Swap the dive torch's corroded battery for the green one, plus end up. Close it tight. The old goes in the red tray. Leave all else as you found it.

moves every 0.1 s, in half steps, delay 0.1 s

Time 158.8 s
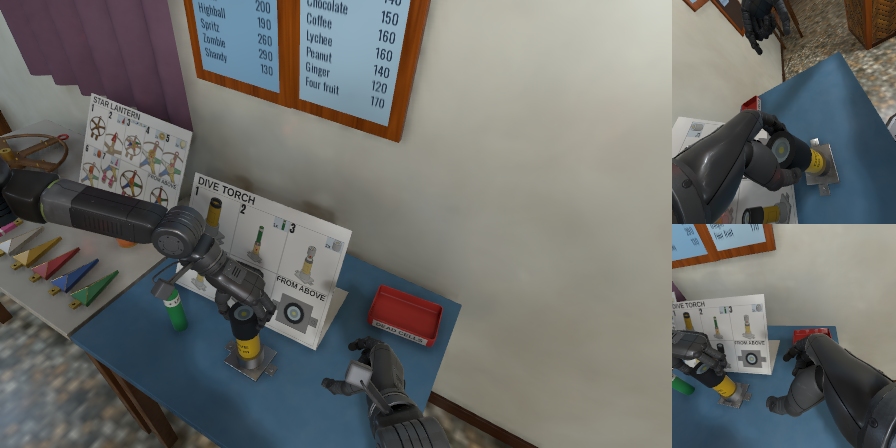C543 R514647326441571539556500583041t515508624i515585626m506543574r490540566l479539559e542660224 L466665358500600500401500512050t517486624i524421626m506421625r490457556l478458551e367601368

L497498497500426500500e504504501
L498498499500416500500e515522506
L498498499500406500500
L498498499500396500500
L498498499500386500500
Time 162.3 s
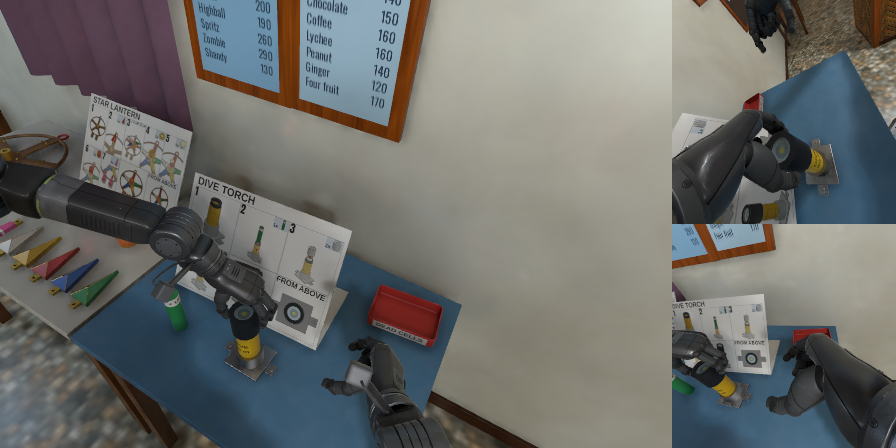C543 R514647326441571539556500583041t515508624i515585626m506543574r490540566l479539559e542660224 L466664358499600500402499521061t515491624i523415626m507415626r490460566l479461560e368596367

L498498499500596500500
L499500496500610500500e573548507
L499500498500622500500
L501498498501624498500e608520494
L499498498500626500500
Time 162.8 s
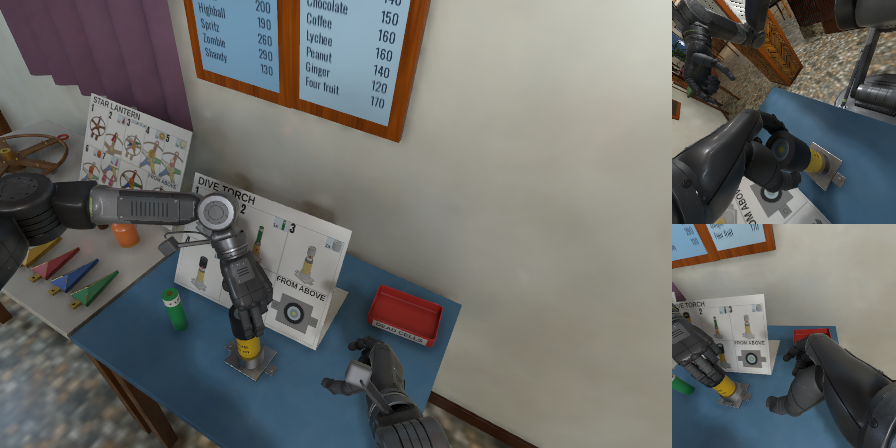C543 R514647326442571539556500583041t515508624i515585626m506543574r490540566l479539559e542660224 L466665358500600500453500588061t515491624i523415626m507415626r490460566l479461560e380611370

L499496498500624500500t500499500m500501500e619500477
L498498499502612501500t500495500i500504500m500505500
L498498499502596501500
L496500501502562501500t500495500i500504500m500505500
L496498501501530502500t500501500i500505500m500506500
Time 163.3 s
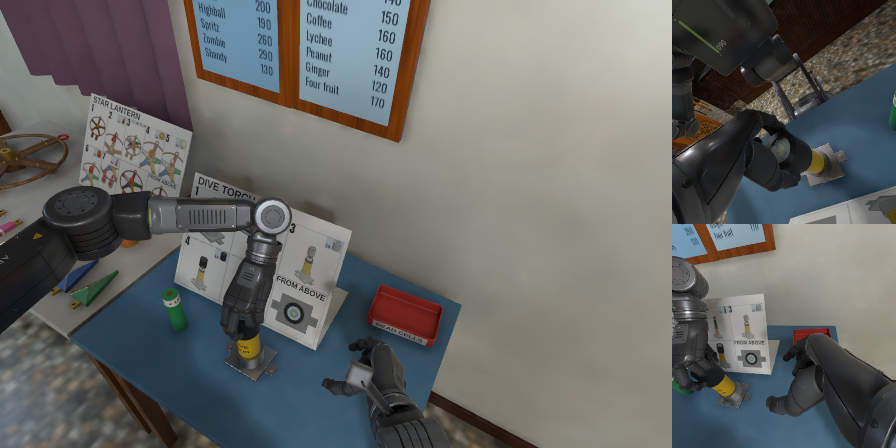C543 R514647326441571539556500583041t515508624i515585626m506543574r490540566l479539559e542660224 L467664358501600499542501591054t515488624i523419626m507419626r490460566l479461560e405612365

Lt500499500i500501500m500501500
Lt500486499i500505499m500506498r500500498l500500498
Lt501474496i499510499m499511497r500500497
L498498501502492499500t502471494i499513498m499514496r500500497l501500497
L498498499502466499500t502474495i499512498m500513496r500500497e474496509
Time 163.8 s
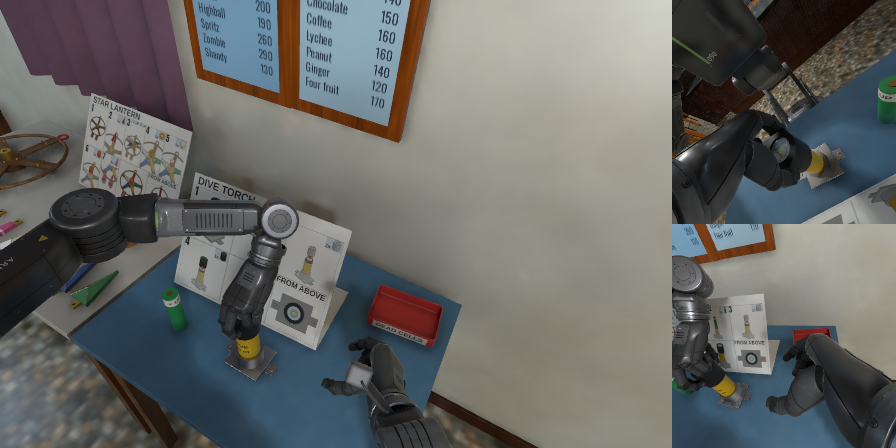C543 R514647326441571539556500583041t515508624i515585626m506543574r490540566l479539559e542660224 L467664358500600499548501588051t515486624i524420625m506421625r490460564l478461558e408612364

L496498499501434498500i499514498m500515496r500500497l501499498
L496498499500402500500t502476495i499513498m500514497r500500497l501500498e422500525
L496498501500386500500m500513497r500500497l500500498
L498498501500376500500i498511498l500500498e387492521
L498498501501374498500t503476496r500499497l500500498
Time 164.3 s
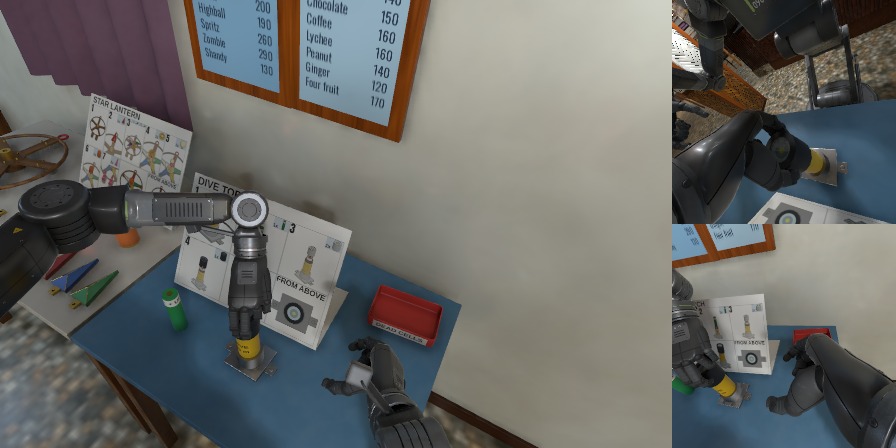C543 R514647326441571539556500583041t515508624i515585626m506543574r490540566l479539559e542660224 L467664358499600500482499598050t514486624i524421625m506421625r490460560l479460554e394612368

L496498499501374498500t503477496l500499498e388472505
L496498499501378498500e405454497
L496498499501394498500e434436491
L498498499501410498500r500499499l500499499
L498498499501418498500
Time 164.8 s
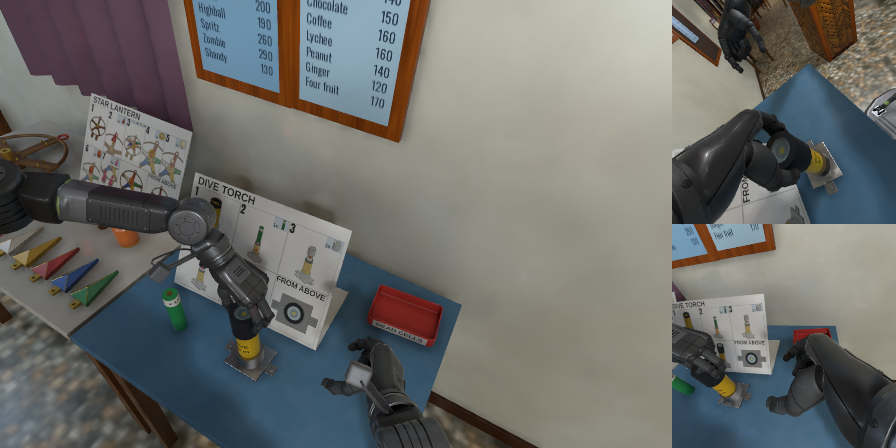C543 R514647326441571539556500583041t515508624i515585626m506543574r490540566l479539559e542660224 L467664358499600500409499541050t515486624i523421625m506421625r490459557l478459552e371604369

L498498499500424500500e497424482
L496498499500430500500i499511499m500512497r499498499
L497498497500434500500e520432481
L497498497500432500500
L497498497500426500500
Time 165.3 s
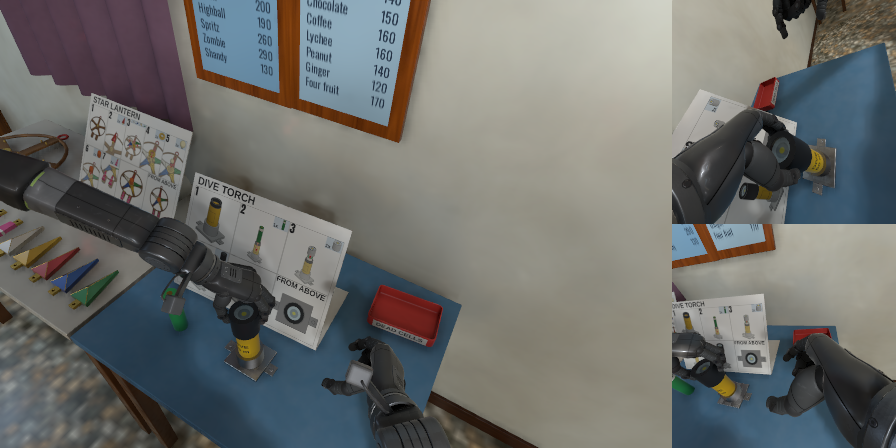C543 R514647326441571539556500583041t515508624i515585626m506543574r490540566l479539559e542660224 L466664358500600500402500482050t515486624i524420625m506421625r490457556l478458551e370587365

L499498498500420500500
L499498498500410500500e554498501
L499498498500394500500
L498498499500382500500e604488487
L500498500500374500500
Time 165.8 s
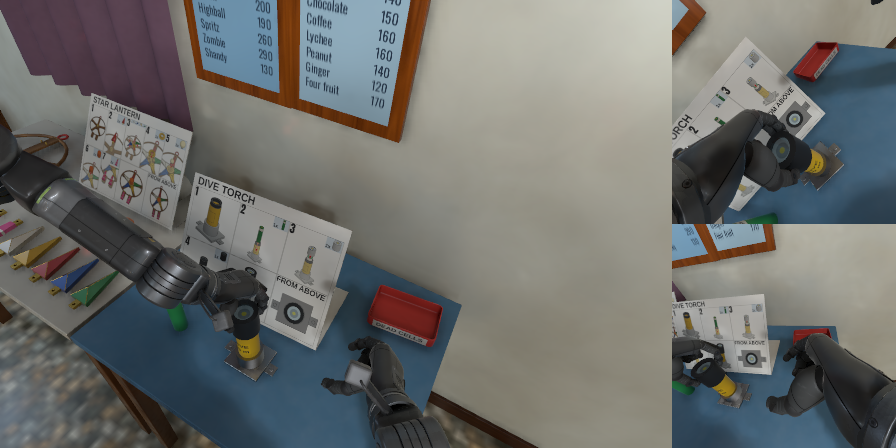C543 R514647326441571539556500583041t515508624i515585626m506543574r490540566l479539559e542660224 L466664358500600500440500420050t515486624i524420625m506421625r490457556l478458551e380584364

L500498500500374500500e619496472
L498498499500374500500
L498498499499374502500
L498498499499374502500e584528477
L499498498499378502500t502486499i499506500m500507499
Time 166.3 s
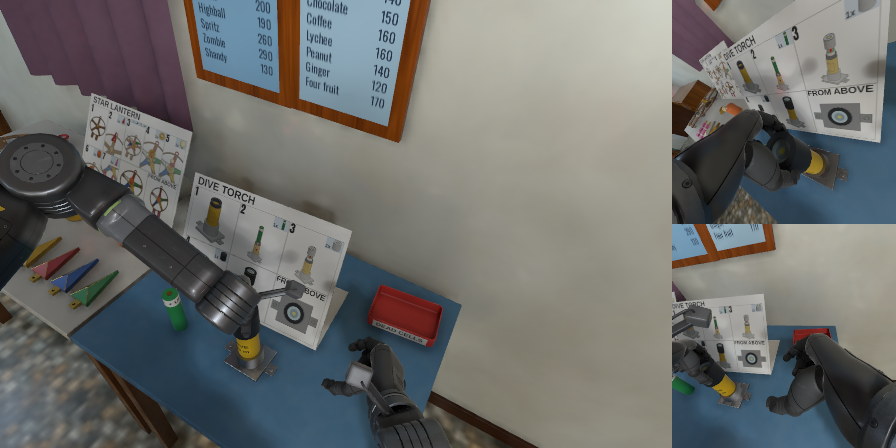C543 R514647326441571540556500583041t515508624i515585626m506543574r490540566l479539559e542660224 L466664358501600500539500408050t514487624i524421625m506421625r490457556l478458551e406585359

L499498498499396502500t501498500i500501500m500501500
L499498498498422501500t501501500i500499500m500499500e536512485
L499498498498458499500t501501500i500498500m500499500e520492487
L499498498498494499500t501501500i500498500m500498500
L497498497498534499500t501502500i500497500m500498500e492482498
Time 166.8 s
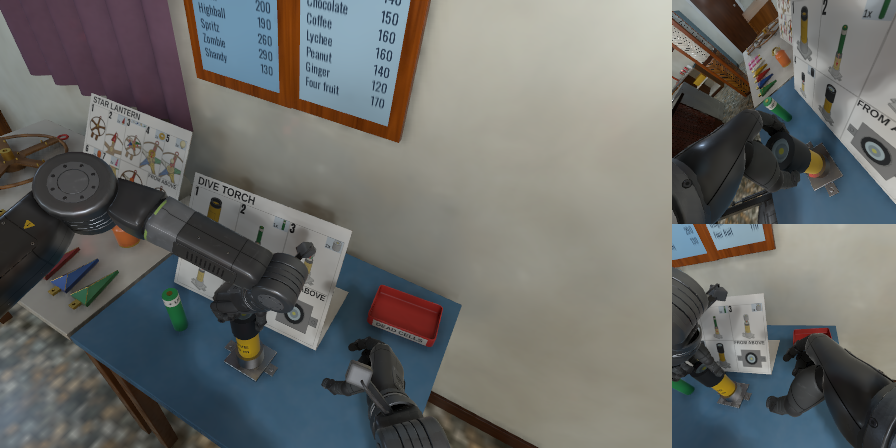C543 R514647326441571539556500583041t515508624i515585626m506543574r490540566l479539559e542660224 L467664358500600501587500450055t514489624i524419626m506419625r490457556l478458551e417589355

L497498497498570499500t500503500i500497500m500497500
L498498499500598500500t500503500
L498498499500616500500t500501500r500501502l500501503
L498498499500622500500r500502506
L496496499500624500500t501499500r500501504l501502506
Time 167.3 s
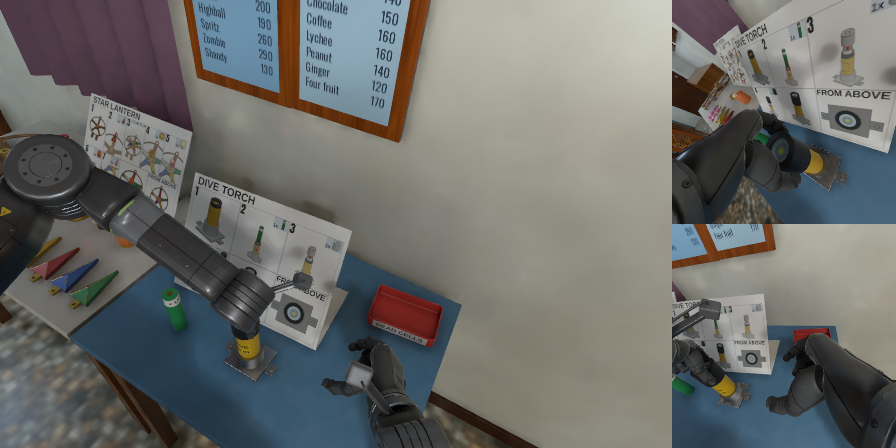C543 R514647326441571539556500583041t515508624i515585626m506543574r490540566l479539559e542660224 L467664358500600500534500406061t514492624i524416626m506416625r490458557l478459553e410584357

L496498499500624500500r501503504e398494528
L496498499501624498500r501502504l500500503e388500526
L498498499500624500500l500500502
L498496499501620498500r500500502e396510513
L498498501500606500500r499499502l501501501
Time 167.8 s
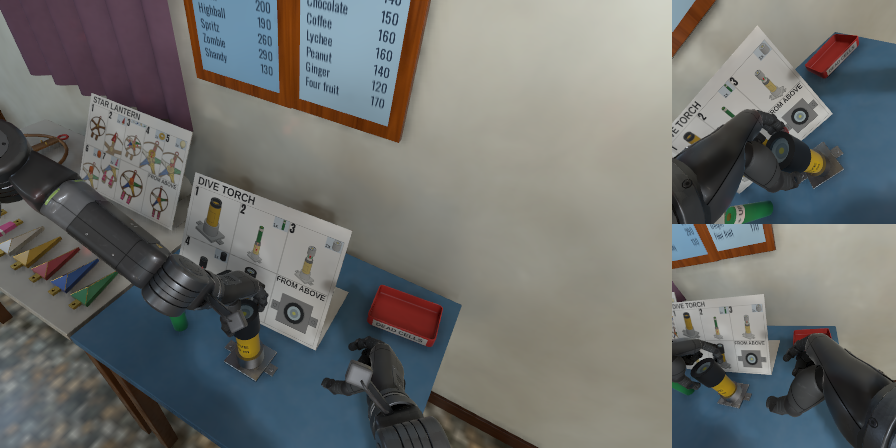C543 R514647326441571540556500583041t515508624i515585626m506543574r490540566l479539559e542660224 L467664358499600500436500423060t515491624i524416626m506416625r491461564l478461558e385583363

L496498501498594499500
L498498501498582499500
L498498501499572498500
L499496502501566498500
L499498502501562498500e480556517
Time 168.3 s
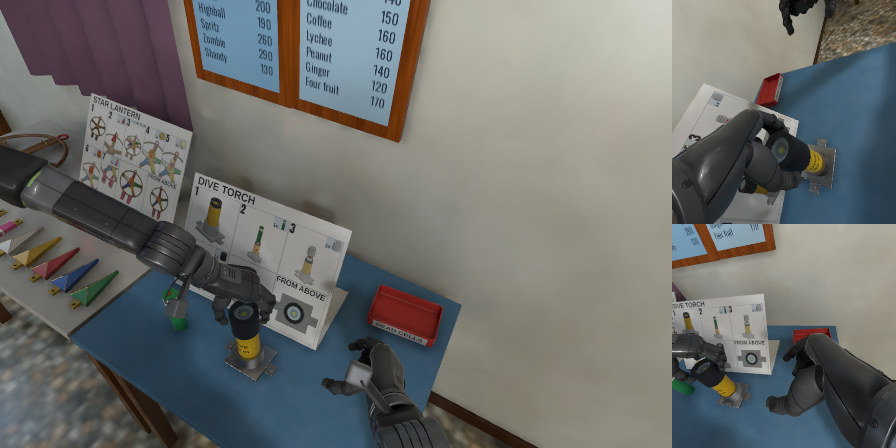C543 R514647326441571539556500583041t515508624i515585626m506543574r490540566l479539559e542660224 L466664358500600500401500485060t515491624i524416626m506416625r490460566l479461559e371584364

L500498500500566500500e478588525
L496500501500572500500
L496498499500580500500
L499498498500590500500
L501498498500608500500
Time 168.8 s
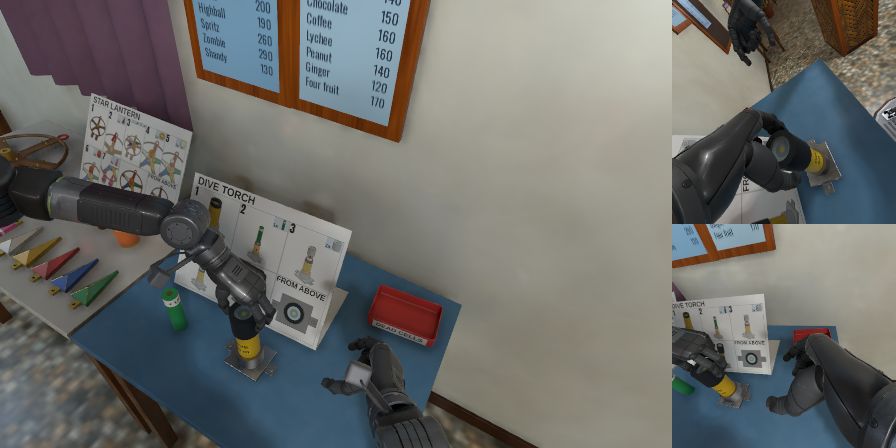C543 R514647326441571539556500583041t515508624i515585626m506543574r490540566l479539559e542660224 L466664358499600500410499543060t515491624i524416626m506416625r490460566l479461559e369601368

L501498498501618498500e588544505
L499498498501624498500
L499498498500626500500e614514488
L498498499500628500500
L498498499502618501500t500495500i500505500m500505500e610498474
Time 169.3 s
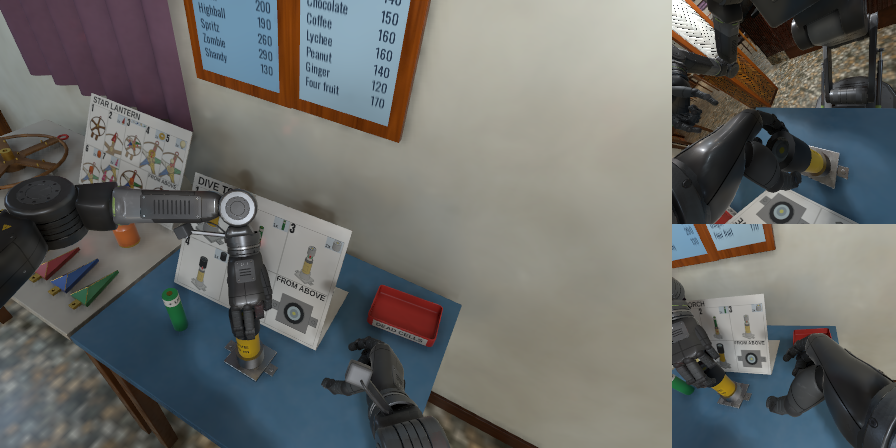C543 R514647326441571539556500583041t515508624i515585626m506543574r490540566l479539559e542660224 L467664358501600500486501599060t515491624i524416626m506416625r490460566l479461559e389611369

L496498499502602501500
L496498499503572503500t500495500i500505500m500505500
L496498499501538502500t499500500i500501500m500501500
L498498501502514501500t499491499i500503499m500503499r500500499
Lt500482498i499507499m500507498r500500497l500500498
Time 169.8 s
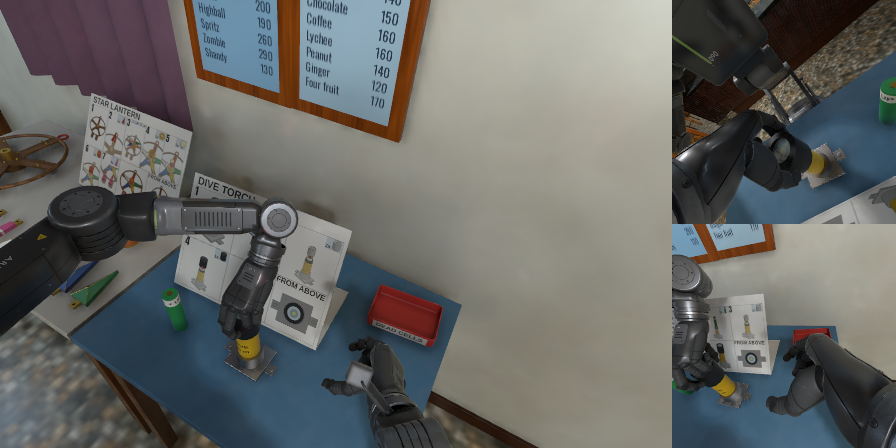C543 R514647326441571539556500583041t515508624i515585626m506543574r490540566l479539559e542660224 L466664358500600499548501588054t516489625i524420626m506420626r490460566l479461559e407611364

Lt501477497i499510499m500510498l501500497
L498498499502496501500m500510498r500500497
L498498499500474500500t501478496i499512498m500512497r500500497l501499497e484496506
L496498499500444500500
L496498499501412498500i499512499r500500497l500500498e426500524
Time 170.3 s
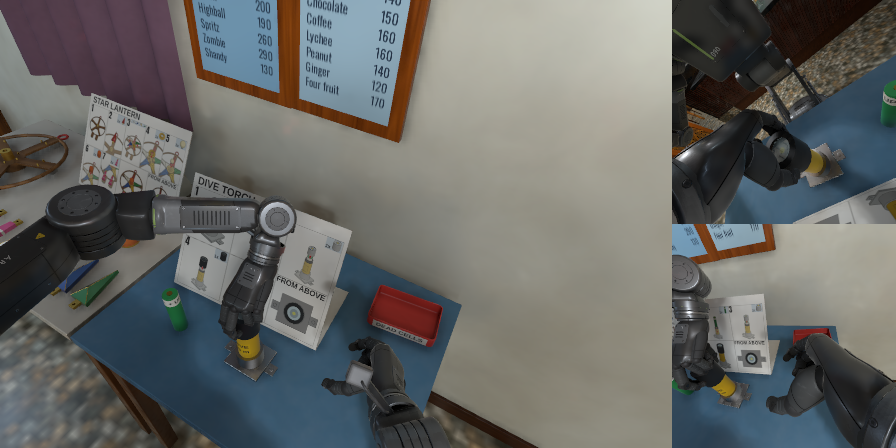C543 R514647326441571539556500583041t515508624i515585626m506543574r490540566l479539559e542660224 L467664358500600500539500592051t515486624i524421625m506420625r490460561l479461555e407611364

L498498499500390500500t501478496r500499497l500500498
L498498499500378500500e391492522
L498498499500376500500
L498498499501376498500r500499498l500499498e388474507
L498498499501378498500
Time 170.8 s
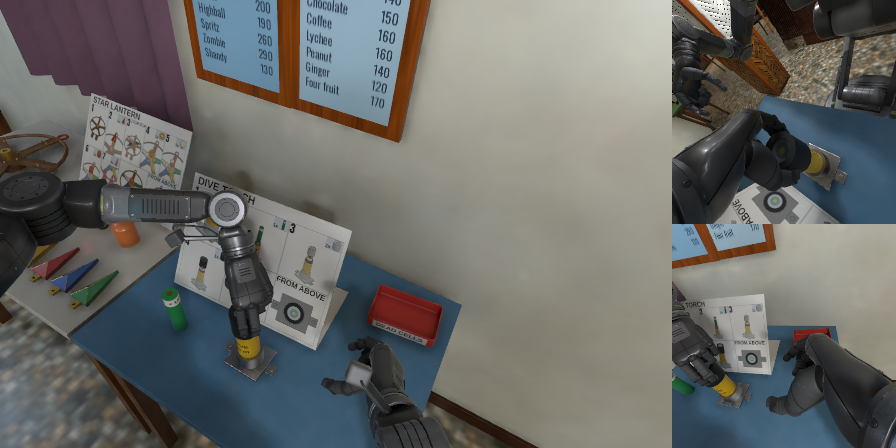C543 R514647326441571539556500583041t515508624i515585626m506543574r490540566l479539559e542660224 L466664358499600500449499586051t515486624i524421625m506421625r490459558l479460553e385610369

L498498499501390498500e428438491
L498498499501404498500r500499499l500499499
L498498499501416498500
L498498499500424500500e497422480
L498498499500432500500e509432482
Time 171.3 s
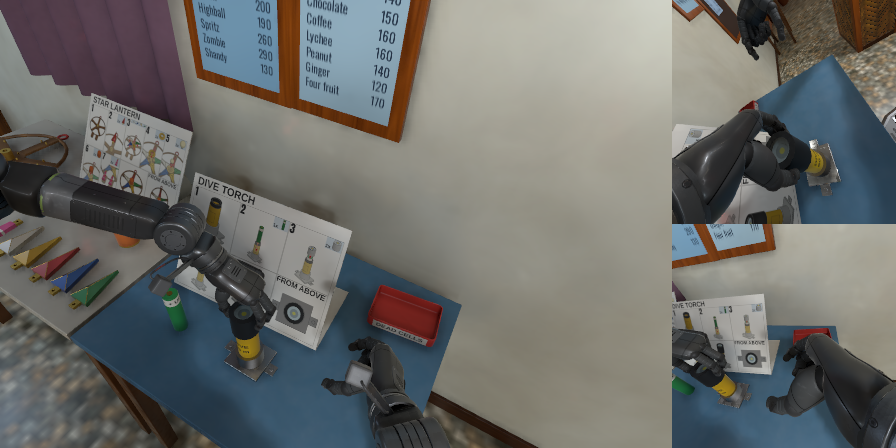C543 R514647326441571539556500583041t515508624i515585626m506543574r490540566l479539559e542660224 L466664358500600500402500519050t515486624i525421626m506420625r490458556l478459551e368596367

L498498499500434500500e510458488
L498498499500434500500
L498498499500428500500t503477496i498511498m500512498r499499500
L498498499500420500500
L498498499500412500500
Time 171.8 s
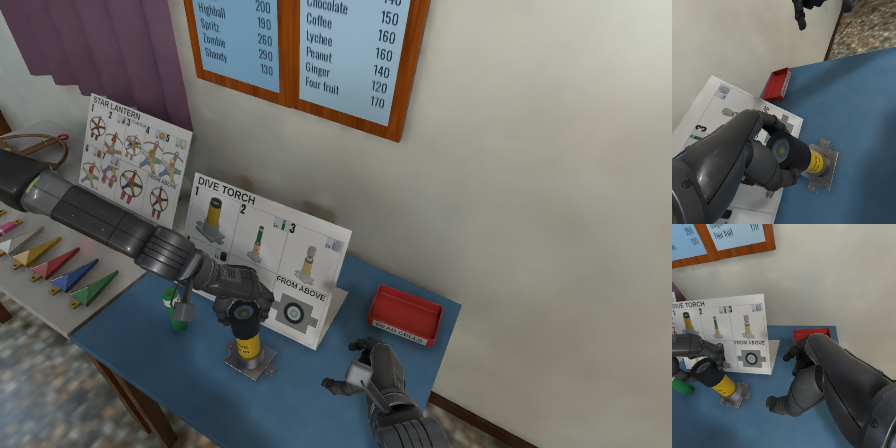C543 R514647326441571539556500583041t515508624i515585626m506543574r490540566l479539559e542660224 L466664358500600500407500463051t515486624i524421625m506420625r490458556l478459551e371586365

L498498499500398500500e574490497
L498498499500384500500
L500498500500376500500e616486482
L498498499500374500500
L498498499500374500500e612504472
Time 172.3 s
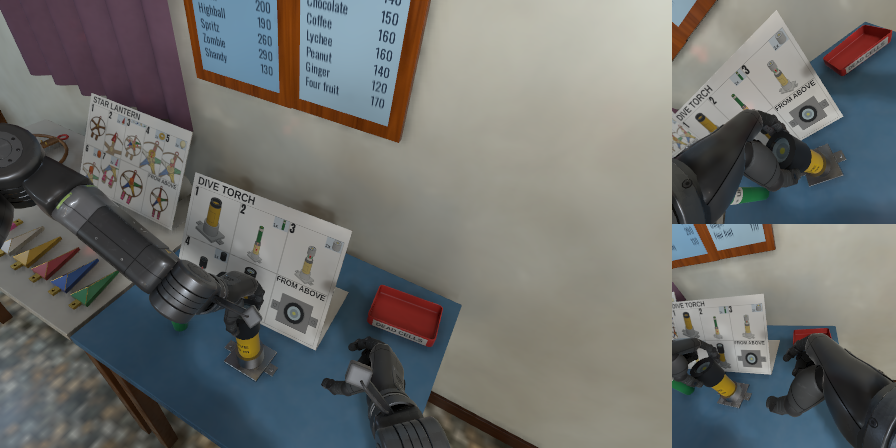C543 R514647326441571539556500583041t515508624i515585626m506543574r490540566l479539559e542660224 L466664358500600500472500404050t516487624i524421625m506421625r490457556l478459551e389585364

L498498499500374500500
L498498499500374500500e587522473
L498498499500378500500t502483497i499508499m500508498
L498498499498392501500t501494500i500503500m500503500e553524482
L498498499498414499500t500501500i500499500m500499500e541506481
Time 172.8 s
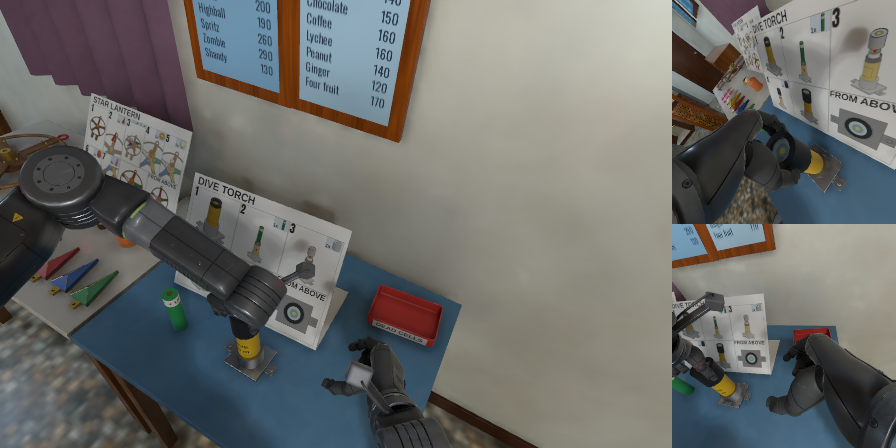C543 R514647326441571539556500583041t515508624i515585626m506543574r490540566l479539559e542660224 L466664358500600501568501426051t515487624i524421625m506420625r490457556l478459551e412589358

L498498499500448500500t500501500i500499500m500499500
L498498499500482500500t501501500i500498500m500498500e514490489
L496498499498518499500t501502500i500498500m500498500
L498498499498546499500t501504500i500496500m500497500
L496498499500580500500t500503500i500497500r500500501l500500501
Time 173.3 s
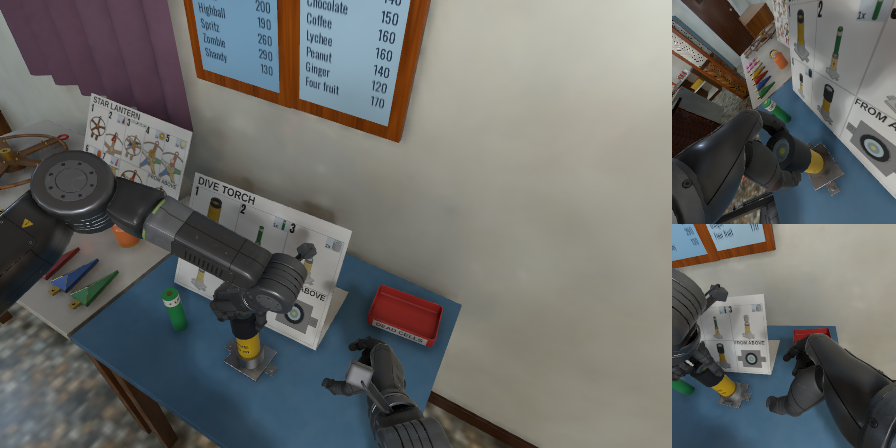C543 R514647326441571539556500583041t515508624i515585626m506543574r490540566l479539559e542660224 L467664358500600500582500443057t516490624i524418625m506417626r490457556l478459551e417588355

L498498499501604498500t500501500r500500503l500501503
L498496499501618498500r500501503l501503504
L498498499500620500500t499499500r500502506l501501504
L496498499500620500500r500502505l501500502
L496498499500620500500r500499504l500500502e398496527
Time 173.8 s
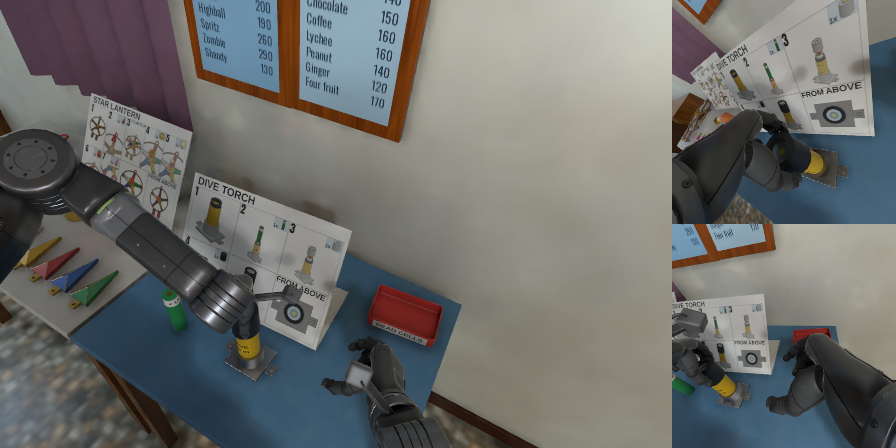C543 R514647326441571539556500583041t515508624i515585626m506543574r490540566l479539559e542660224 L467664358500600500508500400061t515491624i524416625m506415626r490459561l478460555e404584359

L496498499500620500500r500500502l500500502
L498498499501620498500r500500502e393508517
L498500499499610498500l501500502
L498498501498604499500
L496498501500590500500r500501501e444504500
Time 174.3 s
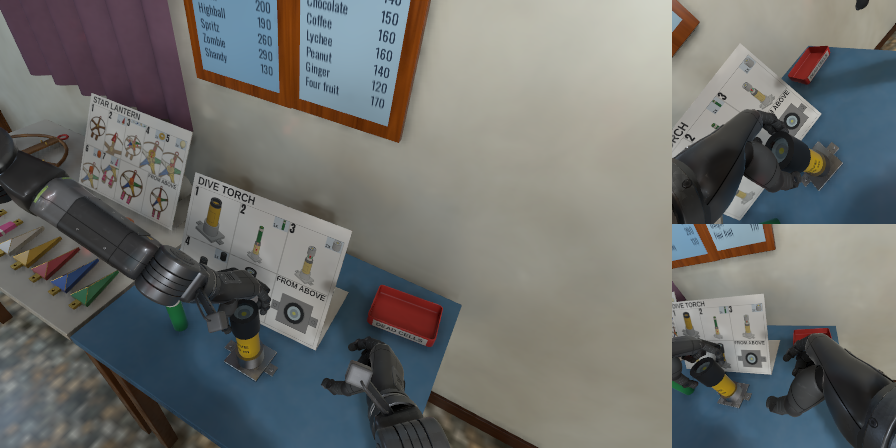C543 R514647326441571539556500583041t515508624i515585626m506543574r490540566l479539559e542660224 L467664357500600500422500438060t515491624i524416625m506415626r490459565l478461558e379585364

L498496501501580498500l500500501
L498496501499568498500
L499496502498564499500e481524507
L499500502500566500500e484562518
L499500502500570500500e484596525
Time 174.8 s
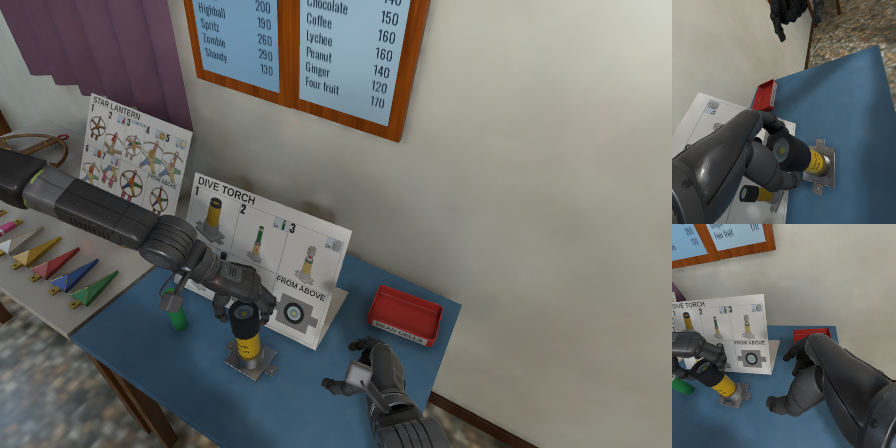C543 R514647326441571539556500583041t515508624i515585626m506543574r490540566l479539559e542660224 L466664358499600500400499495060t515491624i524416625m506415626r490460566l478461559e370586365

L498500499501572498500e493612523
L498498499501580498500e511614518
L496498499500594500500
L496498499500608500500
L499498498500618500500
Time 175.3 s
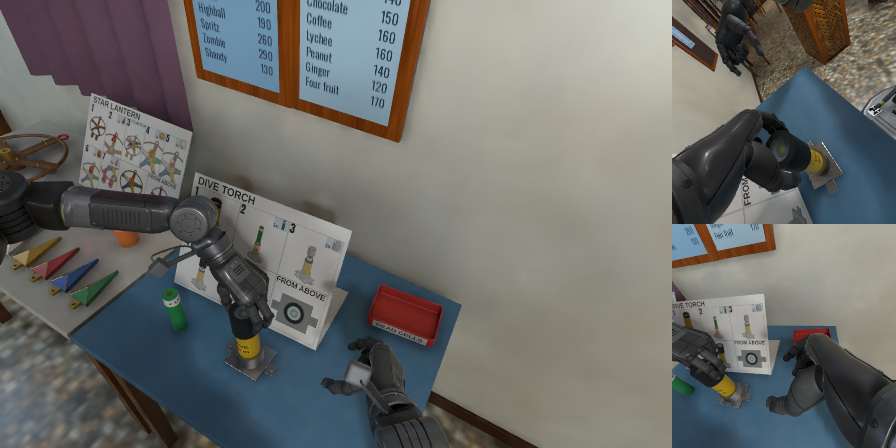C543 R513647326442571539556500583041t515508624i515585626m506543574r490540566l479539559e542660224 L466664358499600500419500559060t515491624i524416625m506415626r490460566l478461559e370610369

L501498498501622498500
L501498498500622500500e614504488
L499498498502612501500t500496500i499505500m500505500e609486482
L498498499502594501500t500495500
L498496499502564501500i500505500m500505500
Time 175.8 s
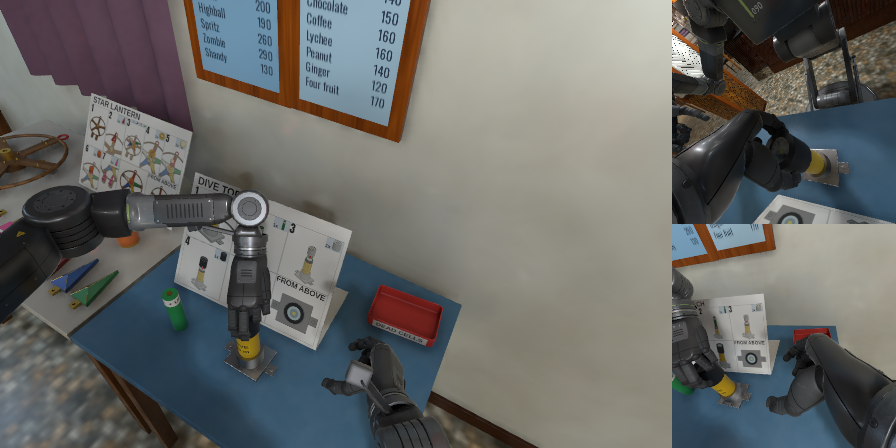C543 R514647326441571539556500583041t515508624i515585626m506543574r490540566l479539559e542660224 L467664358500600499504501600056t515489625i524418625m506418626r490460566l478461559e394615368

L496498499502534501500t500501500i500501500m500502500
Lt500493499i500503500m500503499r500500499
Lt500484498i499506499m500506498r500500497l501500498
L498498501t500477497i499510499m500510498
L498498499500498500500m500510498r500500497l501500497
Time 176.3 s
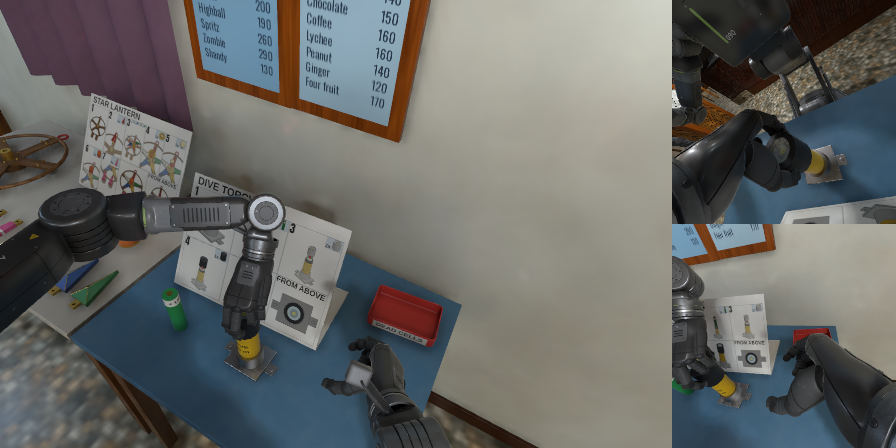C543 R514647326441571539556500583041t515508624i515585626m506543574r490540566l479539559e542660224 L466664358500600500525500597052t516487624i523421625m506420625r490460564l479461558e402614366

L498498499500482500500t501477497i499512499m500512498r500500497
L498498499500458500500t501478496m500512497r500500497l501500498e466498511
L498498499500426500500r500500497l500500498
L498498499502400501500e407496519
L498498501501384498500r500499497l500499498
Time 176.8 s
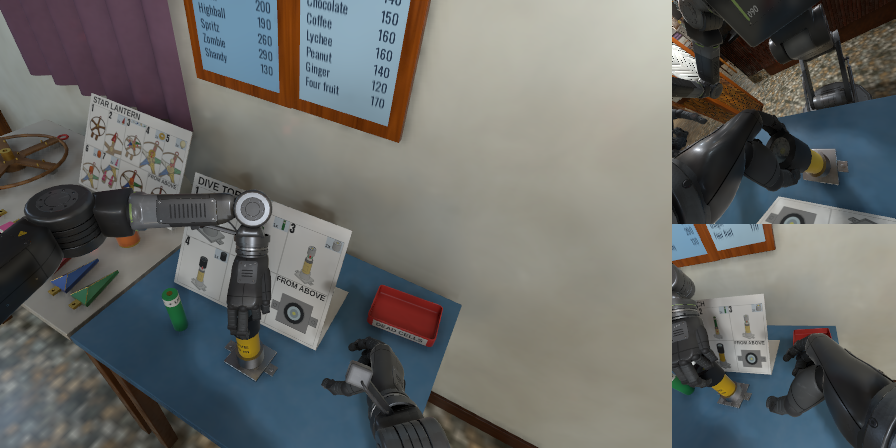C543 R514647326441571539556500583041t515508624i515585626m506543574r490540566l479539559e542660224 L467664358499600500491500600051t515487624i524421625m506421625r490460560l479460554e396614368

L498498501501380498500e389484509
L498498501501382498500
L498498501500382500500r500499498l500499498e414452496
L498498499501396498500e436440492
L498498499501410498500
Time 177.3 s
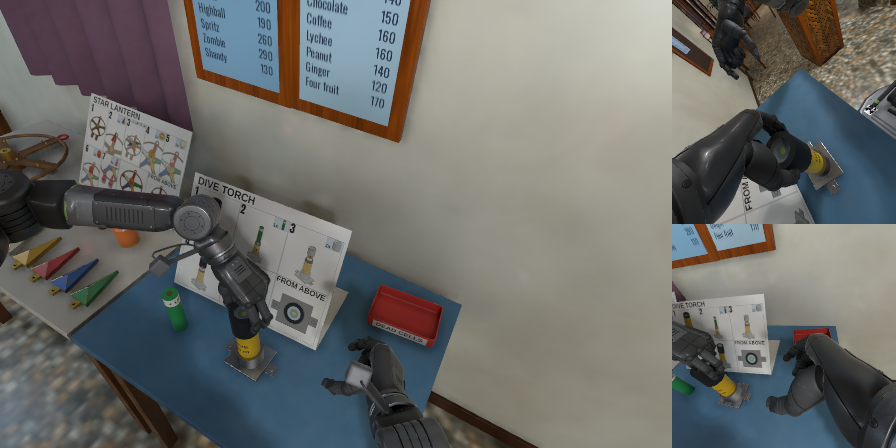C543 R514647326441571539556500583041t515508624i515585626m506543574r490540566l479539559e542660224 L467664358499600500412499548051t515487624i524421626m506421625r490459557l478459552e372609369

L498498499501422498500r499498499
L498498499500424500500
L496498499499426502500e504470495
L498498499499426502500
L498498499500422500500
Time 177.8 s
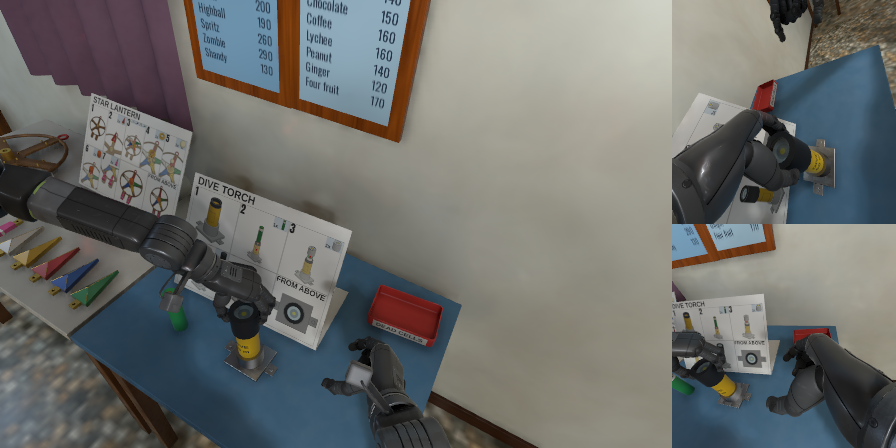C543 R514647326441571539556500583041t515508624i515585626m506543574r490540566l479539559e542660224 L466664358500600500401500484050t515486624i524421626m506420625r490457556l478459551e367597367

L498498499500412500500
L498498499500400500500
L498498499500388500500
L498498499500382500500
L498498499500380500500e615492486
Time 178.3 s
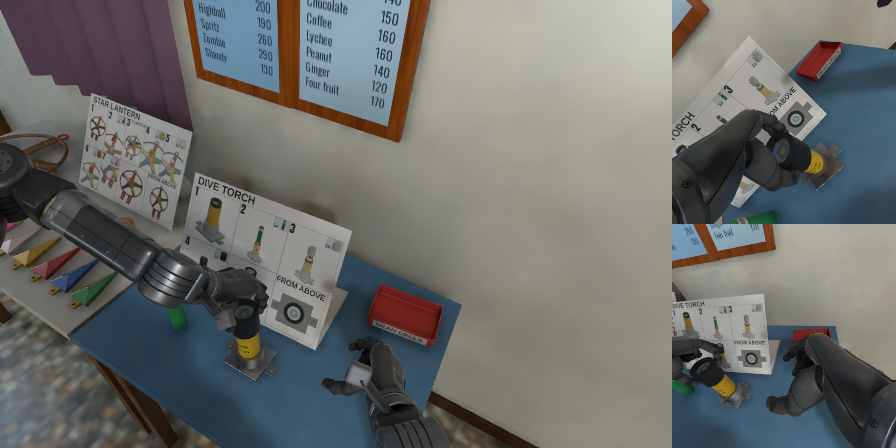C543 R514647326441571539556500583041t515508624i515585626m506543574r490540566l479539559e542660224 L467664358500600500442500418051t515487624i524421626m506421625r490457556l478459551e378596368

L498498499500378500500
L498498499499378502500e612498472
L498498499499378502500e598498470
L496498499499378502500e591474460
L496498499499382502500t502482498i499509499m500509499e582466455
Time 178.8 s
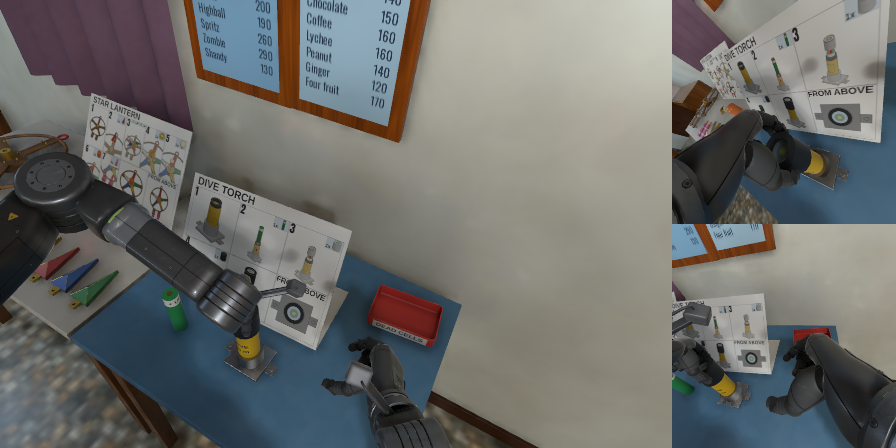C543 R514647326441571539556500583041t515508624i515585626m506543574r490540566l479539559e542660224 L467663358500600500538500407051t514487624i524422626m506421625r490457556l478459551e404596363

L497498497500398500500t501493500i500503500m500503500e562460458
L499498498500422500500t500501500i500499500m500499500e542478471
L498498499498456499500t500501500i500499500
L498498499498484499500t500502500i500499500m500499500
L498498499501518498500t500502500i500498500m500498500
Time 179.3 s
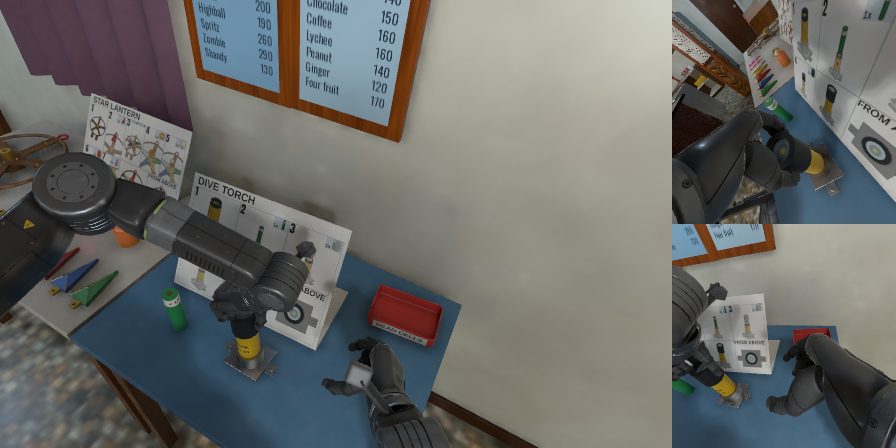C543 R514647326441571539556500583041t515508624i515585626m506543574r490540566l479539559e542660224 L466663358500600500587500451055t514489624i524420626m507419625r490457556l478459551e417589355

L499498498501546498500t500504500i499496500m500496500
L498498499500580500500t500503500m500497500e474474505
L496498501500604500500t500501500i500498500m500499500r500503503l501502503e451480517
L496498501500620500500r500502506l501502505
L496500499500624500500t501499500r500501504l500501504
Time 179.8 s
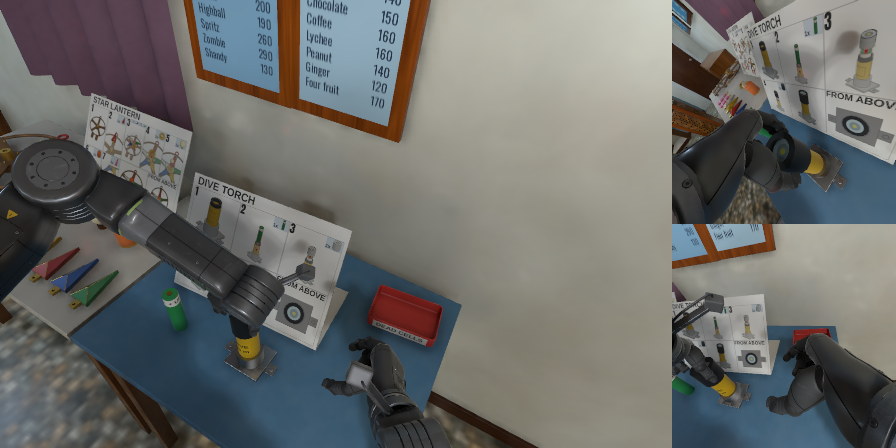C543 R514647326441571540556500583041t515508624i515585626m506543574r490540566l479539559e542660224 L467664358500600500547500412061t514492625i524416626m507415625r490459558l478460553e411586357

L498496499500622500500r500500503l500500502e407482525
L499496498500622500500t501498500i500501500m500502500r500500505l500500504
L499496498501602498500t500495500i500504500m500505500
L496498499501578498500m500505500e425504514
L498500501500544500500t500496500i500505500m500505500l501500501
